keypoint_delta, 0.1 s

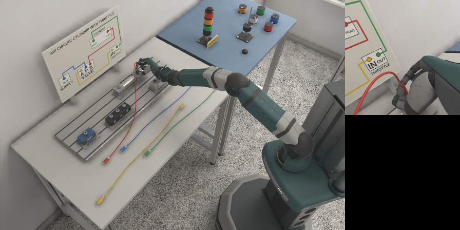R -187 1157 1203, -93 36 1, -3 -10 99, 3, tips 19 34 106, 18 58 107, 6 45 62. Base. Camera 2095, 0 79 61, 100 0 0

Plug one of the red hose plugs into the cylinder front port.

R500506500500500505500501496t501520488i504481487m500500501 B500500500
